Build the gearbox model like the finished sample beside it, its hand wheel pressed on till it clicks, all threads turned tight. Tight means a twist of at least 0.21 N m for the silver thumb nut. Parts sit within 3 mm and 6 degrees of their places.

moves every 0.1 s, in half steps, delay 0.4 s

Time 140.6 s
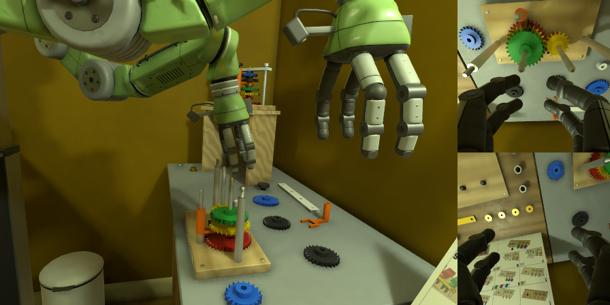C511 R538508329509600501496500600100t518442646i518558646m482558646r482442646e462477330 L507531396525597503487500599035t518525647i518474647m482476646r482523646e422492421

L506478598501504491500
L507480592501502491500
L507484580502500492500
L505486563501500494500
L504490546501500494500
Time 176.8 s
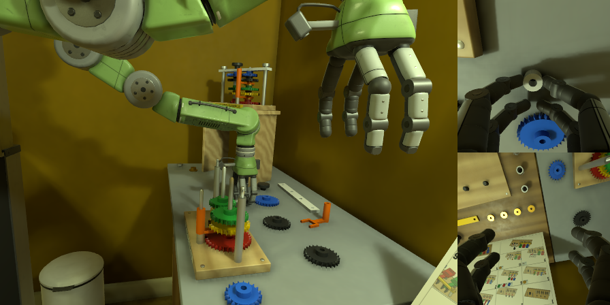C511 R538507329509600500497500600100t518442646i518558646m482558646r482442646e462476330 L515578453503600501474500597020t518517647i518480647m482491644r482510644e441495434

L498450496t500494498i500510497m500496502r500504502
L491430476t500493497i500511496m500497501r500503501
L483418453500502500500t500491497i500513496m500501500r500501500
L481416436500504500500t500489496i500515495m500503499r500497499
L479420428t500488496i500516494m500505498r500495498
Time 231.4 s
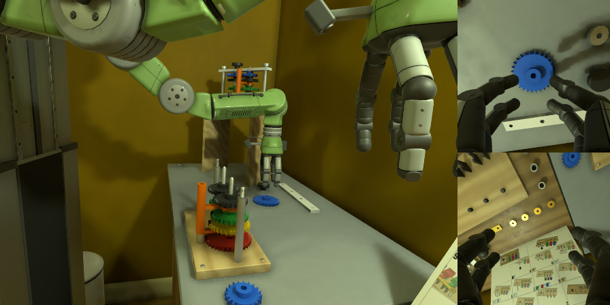C511 R539508309509600498521500598100t518442646i518558646m482558646r482442646e465477329 L537563463503600499501501600039t518528647i518472647m482473646r482527647e461498442

L499500497
hold
hold
hold
L507522500
L514546499
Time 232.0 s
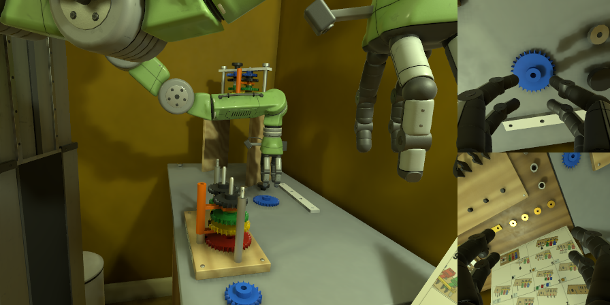C511 R539508309509600498521500598100t518442646i518558646m482558646r482442646e465477329 L537563462503600500501500600039t518528647i518472647m482473646r482527647e461499442

L514552499
L509544501
L503532499
L498522499
L497510501
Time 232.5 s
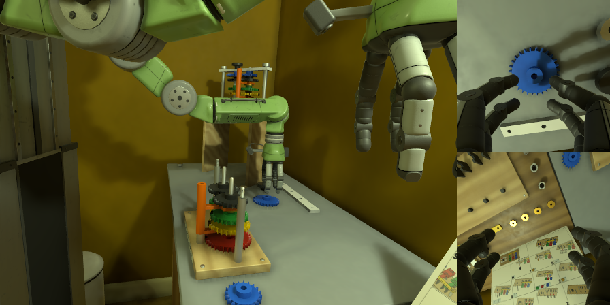C511 R539508309509600498521500598100t518442646i518558646m482558646r482442646e465477329 L539570462503600500501500600039t518528647i518472647m482473646r482527647e463499442

hold
hold
hold
Lt500497500i500502500m500503500r500497500
Lt500491500i500508500m500508500r500492500
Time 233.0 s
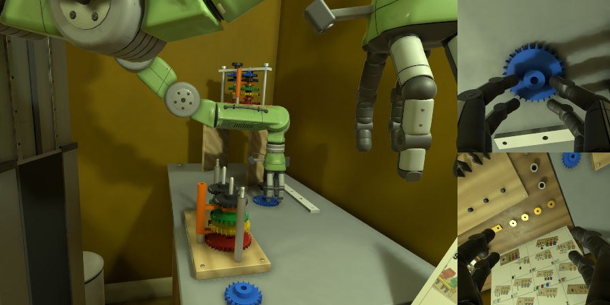C511 R539508309509600498521500598100t518442646i518558646m482558646r482442646e465477329 L540576462503600500501500600039t518528647i518473646m482473646r482527647e465501443

Lt500488500i500512500m500512500r500488500
Lt500490500i500511500r500493500
Lt500495498i500507498m500507498r500492498
Lt500491496i500513495m500511495r500488495
Lt500487494i500519492m500515492r500483492
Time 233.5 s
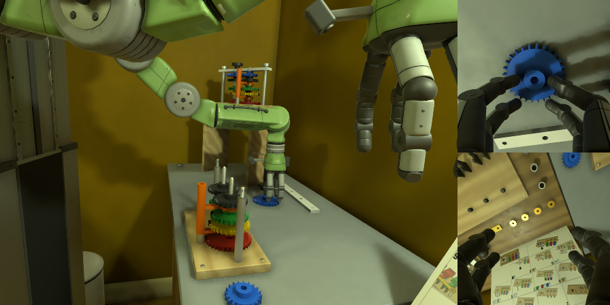C511 R539508309509600498521500598100t518442646i518558646m482558646r482442646e465477329 L541576462503600500501500600031t518523647i518476646m482477647r482523647e465501443

Li500518493m500512494r500487494
Lt500486495i500520493m500509497r500491497
hold
L497498498
L497492498
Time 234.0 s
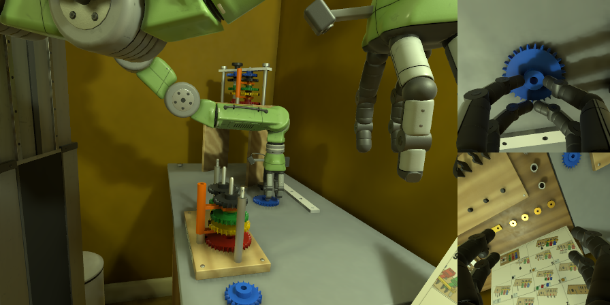C511 R539508309509600498521500598100t518442646i518558646m482558646r482442646e465477329 L541576462503600500501500600021t519518646i518481646m482494641r482506641e465501443

L497472498
L498448496
L495428481500498507500
L490418462500496516500
L488416445500494523500
L485424434500492528500
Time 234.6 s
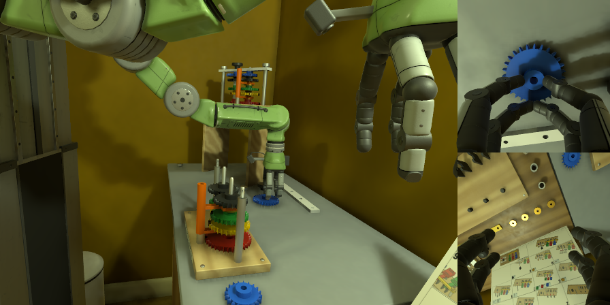C511 R539508309509600498521500598100t518442646i518558646m482558646r482442646e465477329 L540574462503600500501500600021t519518646i518481646m482494642r482506643e464500442

L476430429498490524500
L466436427497490517500
L455440426499490509500
L446444425499490502500
L436448426499490495500
